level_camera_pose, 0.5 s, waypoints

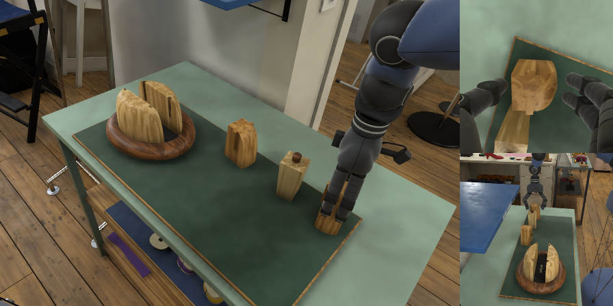R 269 520 460, 0 100 -1, -45 0 -89, 84, tips 0 -54 176, 15 52 178, -15 52 178. Camera 626, 4 67 74, 100 -6 0
R567630365500600499455500411084t500500500i500500500m500500500

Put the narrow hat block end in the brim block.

R567635365500600500455500411084
